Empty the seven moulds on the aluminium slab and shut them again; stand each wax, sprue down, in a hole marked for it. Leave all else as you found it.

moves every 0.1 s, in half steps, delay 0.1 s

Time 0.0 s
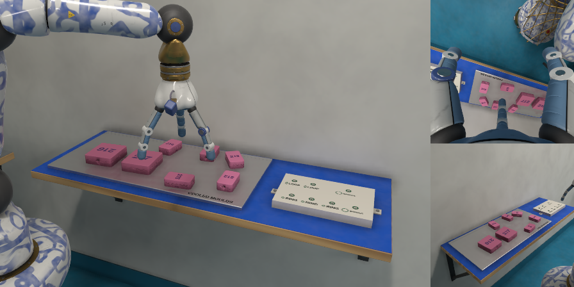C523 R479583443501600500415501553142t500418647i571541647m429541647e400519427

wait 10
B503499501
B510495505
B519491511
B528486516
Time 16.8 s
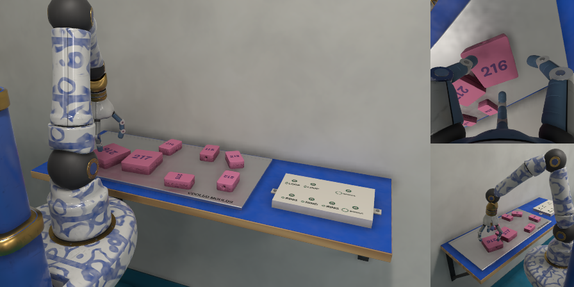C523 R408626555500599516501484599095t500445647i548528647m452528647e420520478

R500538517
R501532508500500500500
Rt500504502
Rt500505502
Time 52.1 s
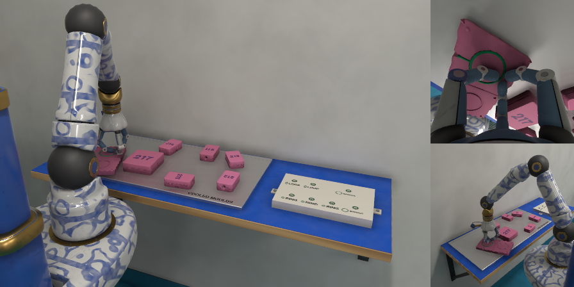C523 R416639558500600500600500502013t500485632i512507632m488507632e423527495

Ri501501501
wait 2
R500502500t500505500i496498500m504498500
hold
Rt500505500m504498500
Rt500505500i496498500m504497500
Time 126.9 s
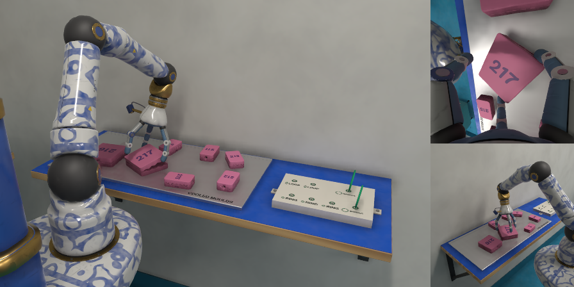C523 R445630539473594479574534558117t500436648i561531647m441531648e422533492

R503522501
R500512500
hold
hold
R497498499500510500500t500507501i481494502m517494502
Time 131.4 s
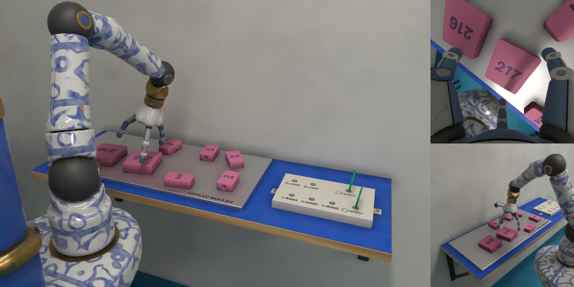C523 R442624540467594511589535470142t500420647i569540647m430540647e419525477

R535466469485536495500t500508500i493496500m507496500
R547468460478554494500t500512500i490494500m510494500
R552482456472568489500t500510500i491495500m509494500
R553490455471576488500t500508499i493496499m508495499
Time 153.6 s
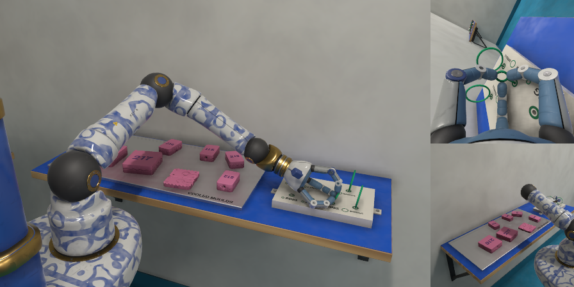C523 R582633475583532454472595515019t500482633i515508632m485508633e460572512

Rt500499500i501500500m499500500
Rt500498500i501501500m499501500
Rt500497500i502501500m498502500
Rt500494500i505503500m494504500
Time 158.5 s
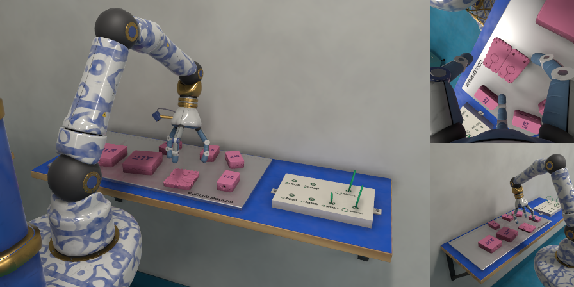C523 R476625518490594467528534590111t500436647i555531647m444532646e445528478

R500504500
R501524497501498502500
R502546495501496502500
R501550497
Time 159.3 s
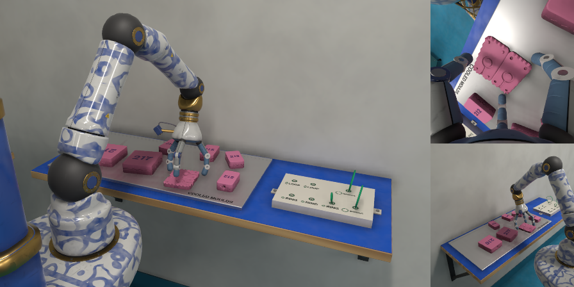C523 R477636517490594467526534590111t500436647i555531647m444532646e448531482

R499504498
Ri501501500
hold
Rt500504500i498499500m504499500
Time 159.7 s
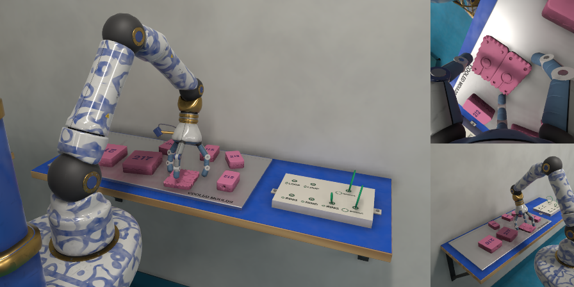C523 R477637517490594468527533590111t500436647i555531647m444531646e447531482

R500504500498500501500t500506500i496498500m505498500
Rt500505500m506498500
R499502498i495498500m506497501
Rt500501500i495498500m506497501
Rt500501500i495498500
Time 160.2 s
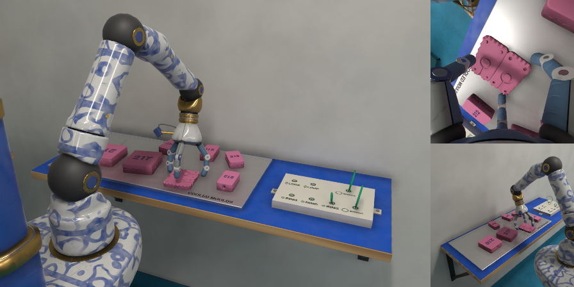C523 R477637517490594468526534590104t500442647i553530646m447530646e448531482

R500502500498500501500t500502500i496498500
Rt500502500
R499500498t500503500i499500500
R499494498t500500501i496498500m504499500
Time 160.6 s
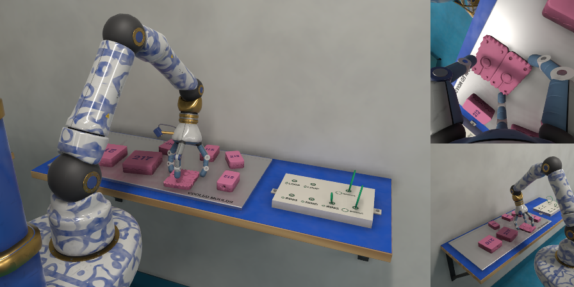C523 R477637517491594467526534590099t500443646i550528646m449528646e448531482

R499486498t500499500
R501482497t500501500i495497500m504499500
R500480496t500501499
R500476494t500501500m503499500
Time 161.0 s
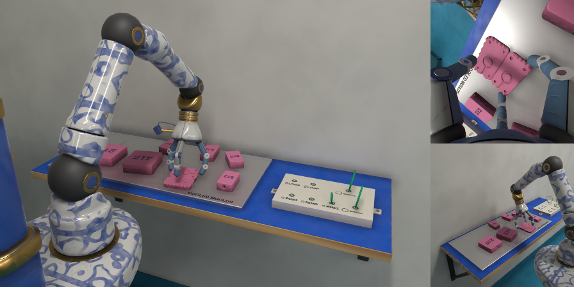C523 R477635517490594467526534590096t500444647i549528646m451527647e447531481

R496472489
R493472483
R494476479
R493482477500500500500
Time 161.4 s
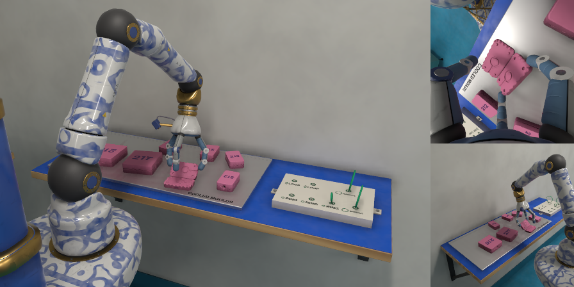C523 R476629515490594467526534590095t500445647i548527646m451527647e445528477

R492484473
R491490471
R493494471
R493500471
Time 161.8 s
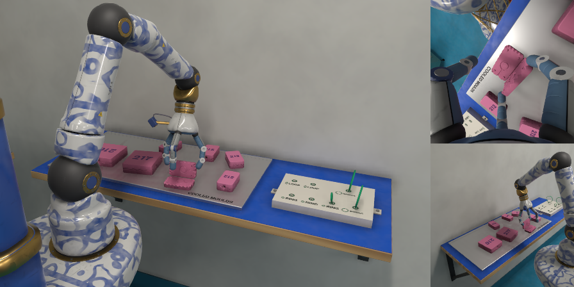C523 R474626509490594468527534590095t500445647i548527646m451527647e442525472

R490506469
R491512471
R492518475
R494522479
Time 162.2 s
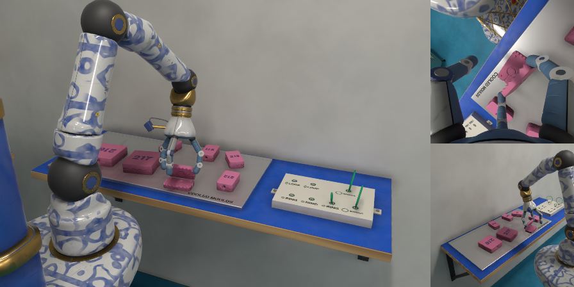C523 R472627502490594467526534590094t500445647i548526646m451527647e440523468

R495524483
R496522489
R497518493
R499516496
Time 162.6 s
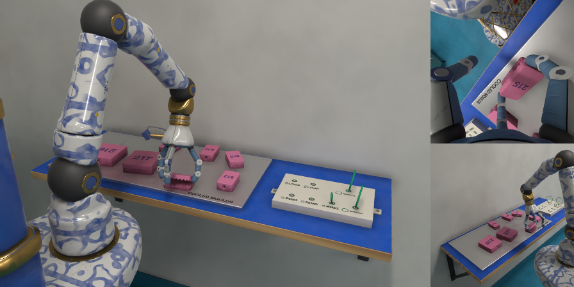C523 R471632499490594467527534590094t500445647i548525646m451526646e441523468

R499516498
hold
hold
hold
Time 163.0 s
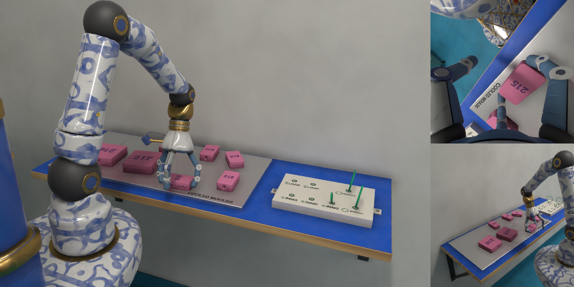C523 R471635498490594467527534590094t500445647i548526646m451526646e441523469

R500498500
R500490500t500498500i499501500m501501500
R500464500t500495500i503504500m498503500
R500444500t500493500i506505500m495504500
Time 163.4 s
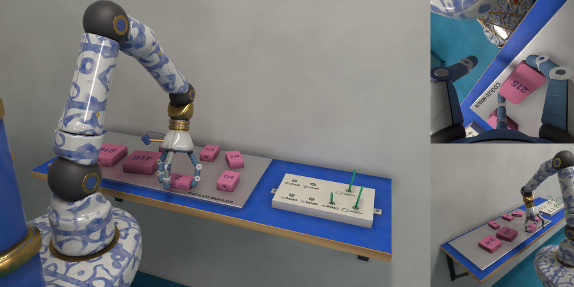C523 R471635498490594467526534590094t500445647i548526646m451527646e441523469

R500458500m495504500
R500484500
Rm499501500
hold
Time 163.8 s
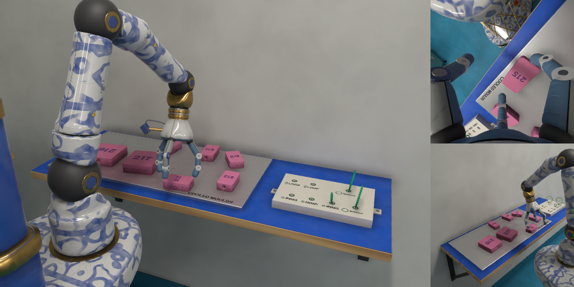C523 R471627498490594467527534590108t500438647i553531646m446531647e438521465

R501496504500502500500t500499500i501501500m499500500
R499480524502510499500t500498500i502501500m499501500
R494464550505524496500
R488462580509548494500
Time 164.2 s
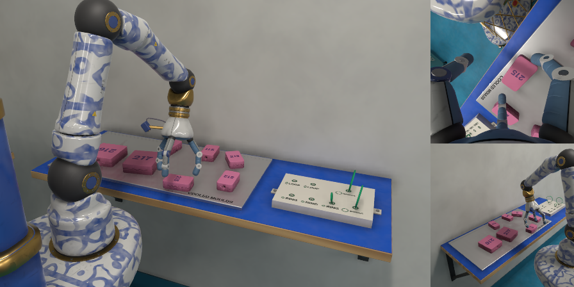C523 R471625500490594468530533590110t500437647i554531646m446531647e438521465

R487468599511572496500
R486478606512584497500
R485486605511586500500
R486490606509588505500
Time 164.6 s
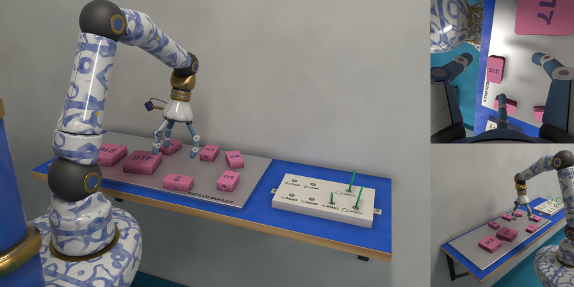C523 R468618520481596482569526568111t500436647i555532646m445532647e440523470

R487494604506588510500
R487498604503588514500
R487500604502588516500
R487506608502586521500
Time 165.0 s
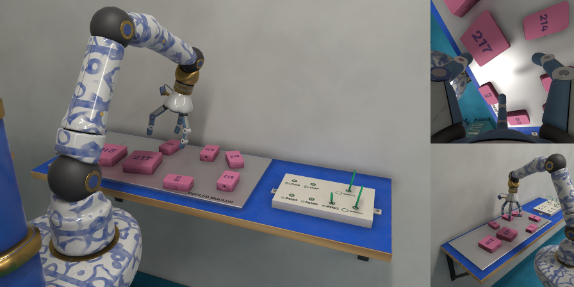C523 R464616543469595502594530513112t500436647i555532646m445532647e442528479

R486512606501580523500
R487522593499562520500
R491528570499538513500
R496520538501520508500
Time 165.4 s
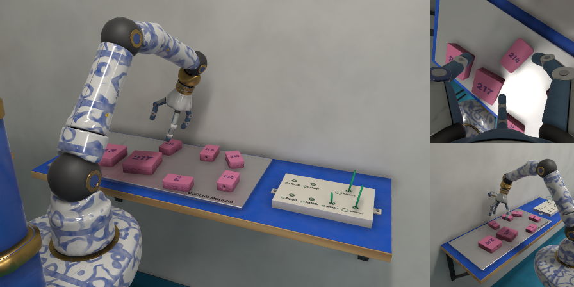C523 R461618566461590520581544462112t500436647i555532646m445532647e445535489

hold
R500502500
hold
hold
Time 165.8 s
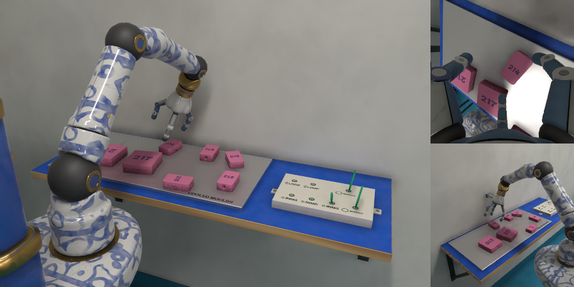C523 R460621571460588524576547455112t500436647i555532646m445532647e446537492

hold
R498520501
R498542501500498500500
R498546501
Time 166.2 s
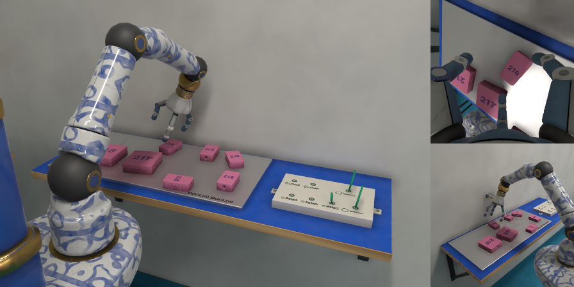C523 R460622571460588524576547455112t500436647i555532646m445532647e446538492

R500540500
R499530498
R499518498
R500506500
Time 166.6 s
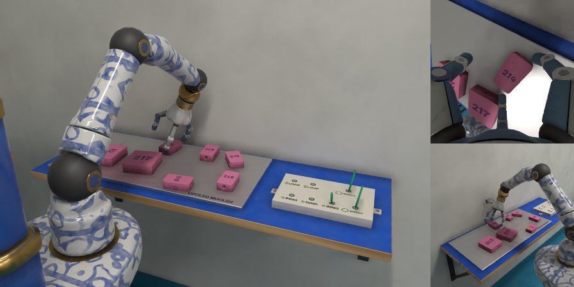C523 R460631571459588523576547456112t500436647i555532646m445532647e448540495

hold
R500500500
hold
Rt500504500i497498500m502498500
Rt500510500i492496500m507496500
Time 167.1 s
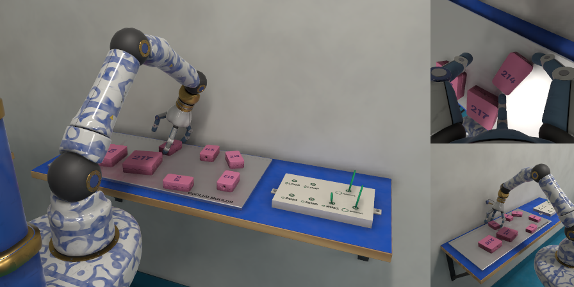C523 R460632571459588523576547456112t500436647i555532646m445532647e448541495

Rt500506500i498499500m501499500
Rt500506500i491495501m508495501
Rt500514499i480489499m519489499
Rt500523497i469482495m531482495
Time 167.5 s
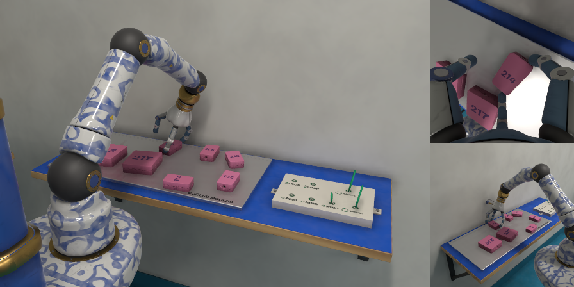C523 R460632571459588523576547456100t500443647i551529646m449529647e448541495

Rt500521497i469483494m531483494
Rt500493501i498503500m503503500
Rt500485502i499506500m503508500
Ri499507500m504510500
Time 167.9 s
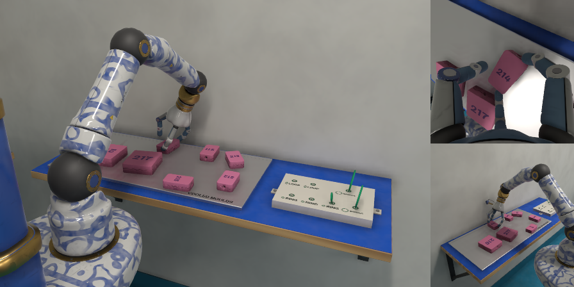C523 R460632571459588523576547456081t500458646i548520647m452521647e448541495

R500498500501498502500i496505499
R502498499500484500500i494505499m505503499
R500500500499474496500i493503500m505501499
R496504501491480482500i492501500m506500499
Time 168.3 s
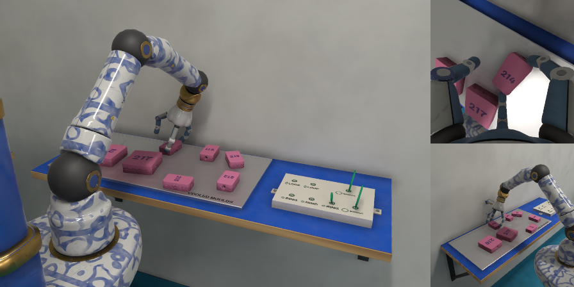C523 R460632571458588520580547462093t500449647i549529646m452529646e449542496

R492508501484492465500i492499500m507499500
R488510503482498455500i491498500m508498500
R491510504482500453500i491497500m508497500
R491510504480500454500i490496500m509497500
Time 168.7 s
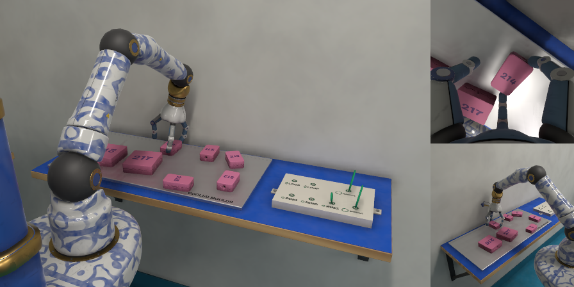C523 R459634571481598508591521463093t500449647i548530646m452529646e440542499

R491508504481500458500i489496500m509496500
R493504503489500472500i489495500m510496500
Ri488495500m511496500
Ri488495500m512497500
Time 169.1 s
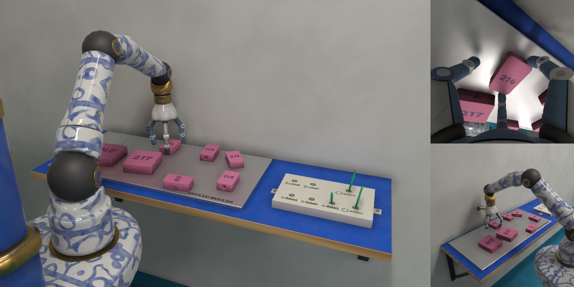C523 R458636572505600498592495462091t500449647i547528646m452527646e428543503

hold
R500500500t500502500i494499500m506500500
Rt500508499i498500500m502501500
Rt500512495i499500500m501501500
Rt500512492i499500500
